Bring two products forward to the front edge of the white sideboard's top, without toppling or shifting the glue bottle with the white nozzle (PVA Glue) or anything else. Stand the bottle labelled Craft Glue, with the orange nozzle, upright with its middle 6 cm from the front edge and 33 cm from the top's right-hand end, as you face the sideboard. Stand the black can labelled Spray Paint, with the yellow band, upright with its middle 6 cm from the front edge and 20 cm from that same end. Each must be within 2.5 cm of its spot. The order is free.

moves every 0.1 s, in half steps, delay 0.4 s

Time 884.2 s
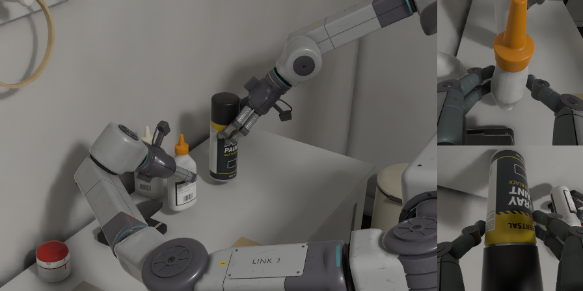C529 R510694612433574503495500400059t500461645i512537646m488537647e634609616 L485703579547562563580500440036t500527645i512475646m488472646e492674454

hold
hold
R503494495 L501494494
hold
L503494496
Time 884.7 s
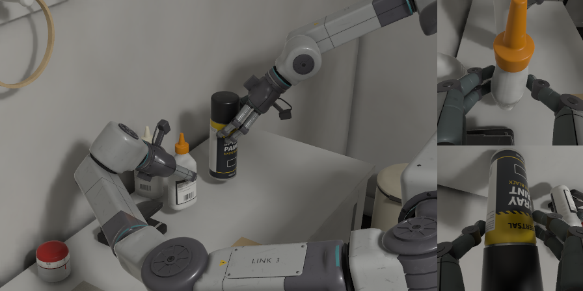C529 R510694612433574503495500400059t500461645i512537646m488537647e634609616 L485703579547562563580500440036t500527645i512475646m488472646e492674454

hold
hold
R518494493500496500500 L520494494
R539492490500490500500 L542492493
R566488487500484500500 L570492490502500500500
R584488487500478500500 L588490490
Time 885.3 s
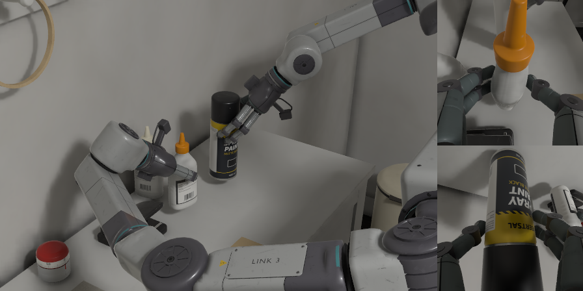C529 R510693612433574503495500400059t500461645i512537646m488537647e635609616 L485703579547562563580500440036t500527645i512475646m488472646e492674454

R597490484500474500500 L602492489
R600492482500472500500e612592509 L604492489500502500500
R602494481500472500500e609608498 L605496487
R600498482500472500500 L603498487
R596500481500472500500 L603500487
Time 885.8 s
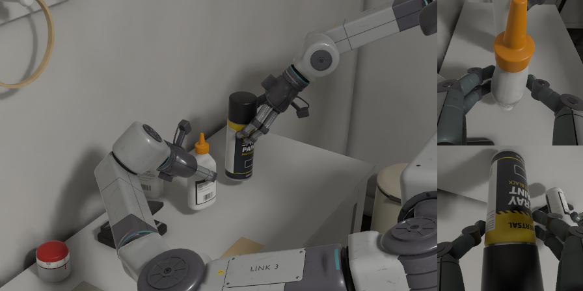C529 R522693610433574496506500400059t500461645i512537646m488537647e650616619 L498702578547562563580500440036t500527645i512475646m488472646e491675449

R592506480500474500500 L599504488
R579510484500478498500 L584508489
R566514485500482498500e536582463 L570514490e502502509
R550520488500486498500 L551522492
R534528493500490498500 L534526493
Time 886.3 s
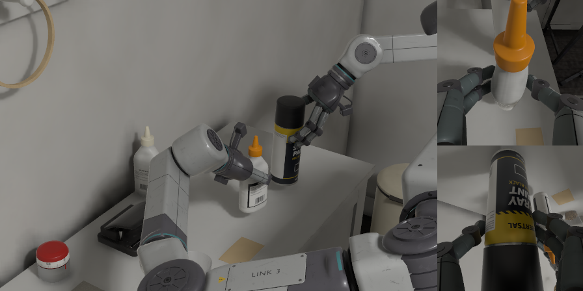C529 R547693605436574479531500405059t500461645i512537646m488537647e679647616 L525702575547562563580500440036t500527645i512475646m488472646e491677445

R517524495 L519524496
R507516497 L507518497
R503506496
L501500496
R503498496
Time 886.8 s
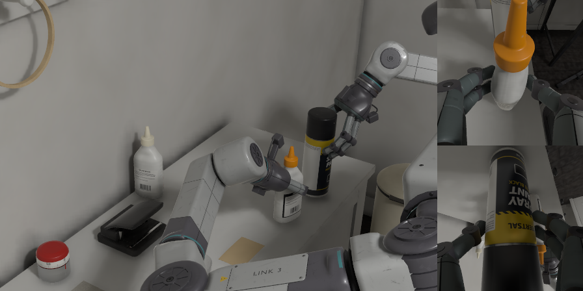C529 R563698602440574470545500411059t500461645i512537646m488537647e690670607 L542708573547562563580500440036t500527645i512475646m488472646e491678445

hold
hold
hold
Rt500509499i500493499m500493499 Lt500492498i500506499m500506499
Rt500501500i500499500m500499500 Lt500501500i500501500m500501500
Rt500499500i500501500m500501500 Li500499500m500499500
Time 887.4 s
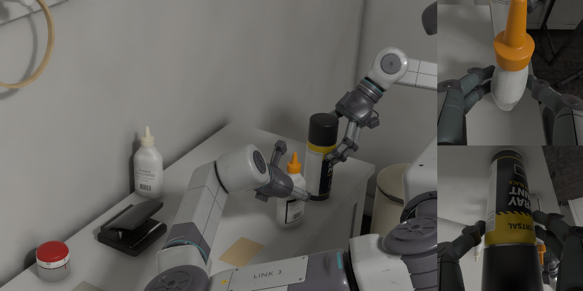C529 R563701602440574470545500411059t500461645i512537646m488537647e691671606 L543710573548562563580500440036t500527645i512475646m488472646e492679445

Rt500499500i500502500m500502500 Lt500501500i500498500m500498500
Rt500499500i500502500m500502500 Lt500501500i500498500m500498500
Rt500498500i500503500m500503500 Lt500502500i500497500m500497500
Rt500491500i500509500m500508500 Lt500509500i500491500m500492500
R502494498t500487500i500514500m500513500 L499496496t500514500i500486500m500487500
R512480502t500484500i500517500m500517500 L491484484t500516500i500483500m500484500
R527464510i500513500 L480470469m500490500
R543440517 L467450454
R554422524 L459434442m500498500
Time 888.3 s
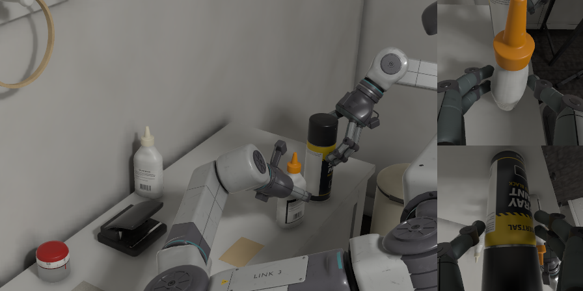C529 R563701602440574470545500411069t500456645i512541646m488542647e691671606 L543710573548562563580500439046t500532645i512470647m488468646e492679445

R558410526 L456424438
R554412526 L459424440
R546420522 L464430449
R535436518 L473442462e494472470
R526450512 L481456472
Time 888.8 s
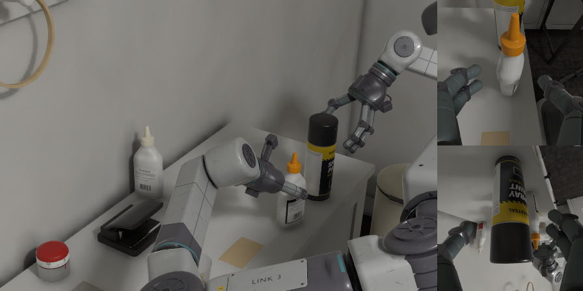C529 R572690606440574470545500411101t500440645i512559647m488558647e693677601 L536701565547562563580501440077t500548645i512454647m488454646e490676436

R515466505 L488470481
R508480502 L494484489
R502490498
hold
hold
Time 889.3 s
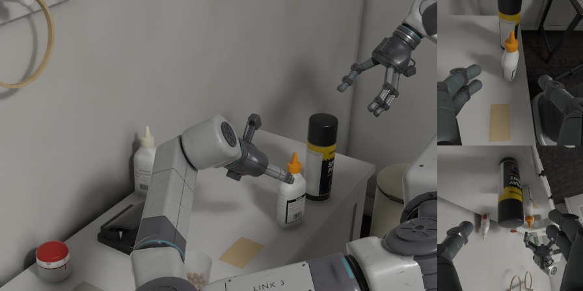C529 R583672612440574470545500411102t500440645i512559647m488559647e693677601 L528685553547562563580500440077t500548645i512453647m488453646e488668425

hold
hold
L500498498
hold
hold
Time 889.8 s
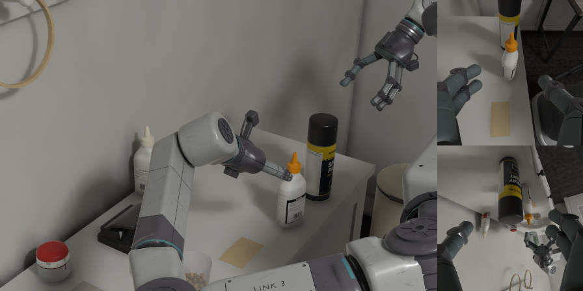C529 R584670612440574470545500411102t500440645i512559647m488559647e693677602 L527684552547562563580500440077t500548645i512453647m488453646e488668424

hold
hold
hold
hold
hold
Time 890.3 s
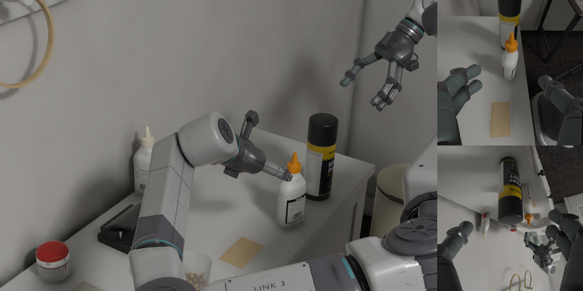C529 R584670612440574470545500411102t500440645i512559647m488559647e693677602 L527684552548562563580500440077t500548645i512453647m488453646e488668424

done
